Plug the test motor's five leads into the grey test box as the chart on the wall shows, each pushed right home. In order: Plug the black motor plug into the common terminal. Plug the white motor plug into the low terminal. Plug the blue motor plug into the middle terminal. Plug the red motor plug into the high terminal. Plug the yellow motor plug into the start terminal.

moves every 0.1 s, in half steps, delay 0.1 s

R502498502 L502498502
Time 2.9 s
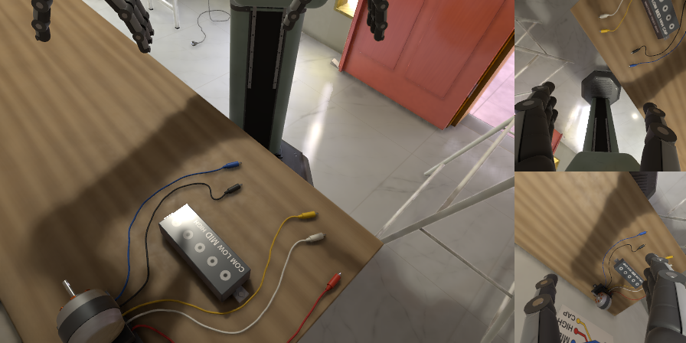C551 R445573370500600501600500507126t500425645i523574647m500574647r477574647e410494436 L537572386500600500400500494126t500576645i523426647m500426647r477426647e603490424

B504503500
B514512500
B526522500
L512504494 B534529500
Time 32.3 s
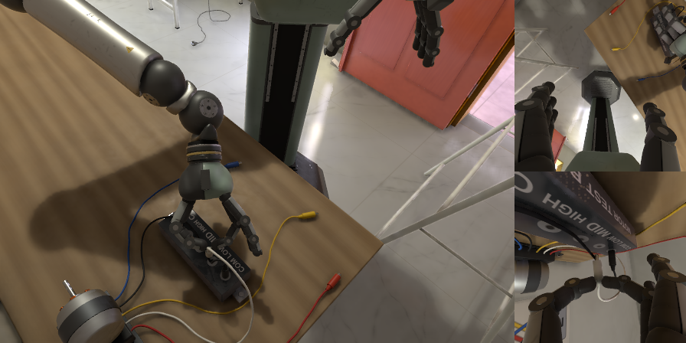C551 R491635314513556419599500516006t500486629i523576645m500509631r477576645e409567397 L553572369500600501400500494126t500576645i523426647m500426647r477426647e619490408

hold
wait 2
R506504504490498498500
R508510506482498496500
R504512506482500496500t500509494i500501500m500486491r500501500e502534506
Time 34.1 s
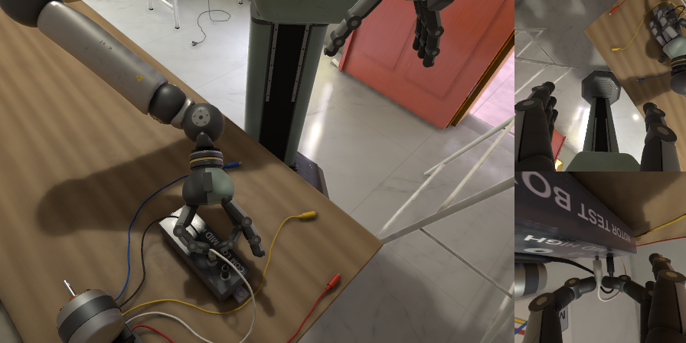C551 R493639314515545412599499516006t500486629i523578645m500510631r477578645e410575398 L553572369500600501400500494126t500576645i523426647m500426647r477426647e619490408

hold
R502506504
R500506504
R500506504
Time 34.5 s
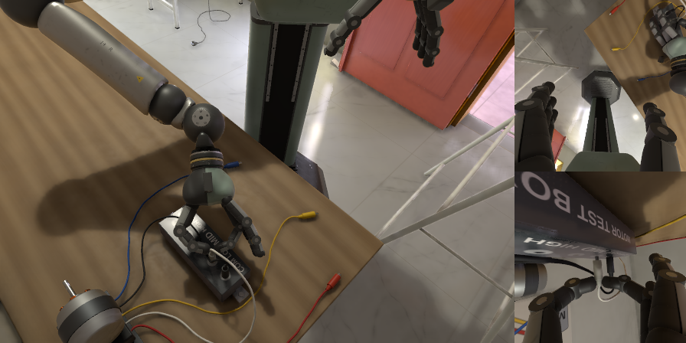C551 R493639314515545412599499516006t500486629i523578645m500510631r477578645e410575398 L553572369500600501400500494126t500576645i523426647m500426647r477426647e619490408

hold
R502506504
hold
hold
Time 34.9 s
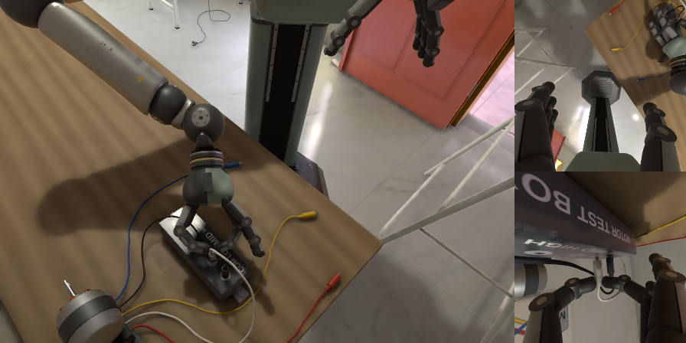C551 R493639314515545412599499516006t500486629i523578645m500510631r477578645e410575398 L553572369500600501400500494126t500576645i523426647m500426647r477426647e619490408

hold
R500506504
R500508504
R500512504
R502514502
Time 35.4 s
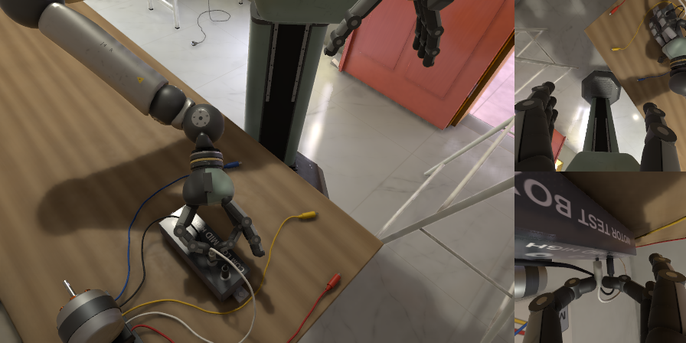C551 R493639314515545412599498516006t500486629i523578645m500510631r477578645e410575398 L553572369500600500400500494126t500576645i523426647m500426647r477426647e619490408

R500516504
R500518504
Rm500473479
hold
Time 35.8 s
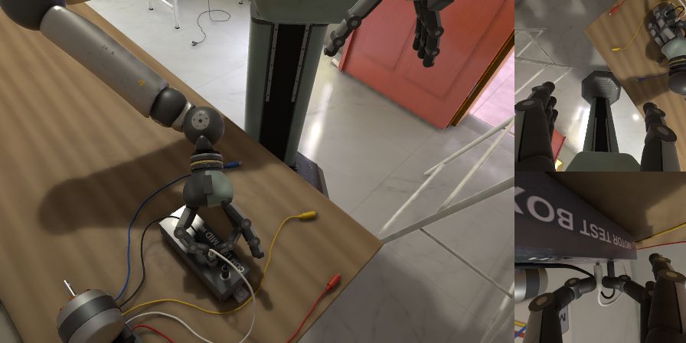C551 R492642314515545412599499516006t500486629i523578645m500510631r477578645e411576398 L553572369500600501400500494126t500576645i523426647m500426647r477426647e619490408

hold
R502500502t500517488i500501499m500474480
Rt500513492i500507496m500481486r500506497
Rt500504497i500514492m500495495r500517491
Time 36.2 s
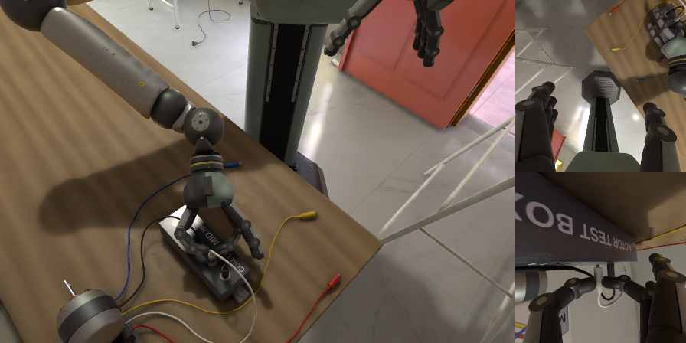C551 R492642314515545412599499516006t500486629i523582643m500509631r477581643e411576398 L553572369500600501400500494126t500576645i523426647m500426647r477426647e619490408

R502498502t500497499i500514492m500506499r500520488
Rt500496500i500513491m500508499r500516489
Rt500495500i500513490m500508500r500510492
R502496498t500497500m500504500r500506495
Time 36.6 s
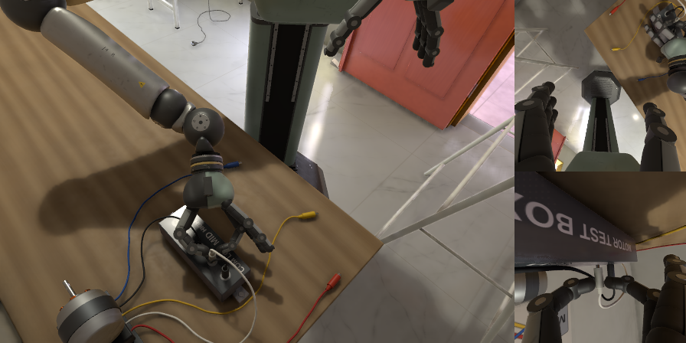C551 R493642314515546412599499516016t500482629i523599632m500517630r477600631e411576398 L553572369500600501400500494126t500576645i523426647m500426647r477426647e619490408

R500492494m500501500
R500492492
R502494494
hold
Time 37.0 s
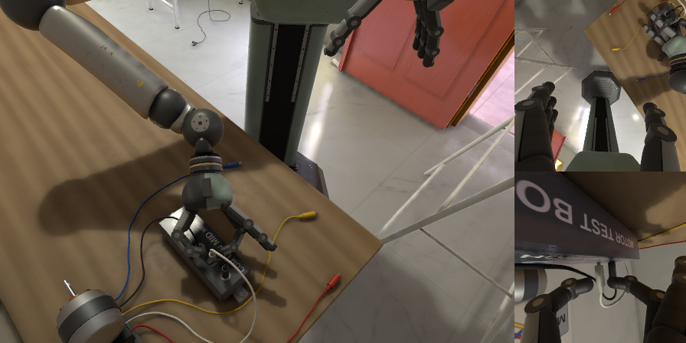C551 R492641313515546412599499516017t500482628i523602629m500517630r477602629e411576397 L553572369500600501400500494126t500576645i523426647m500426647r477426647e619490408

R502496502
hold
hold
hold
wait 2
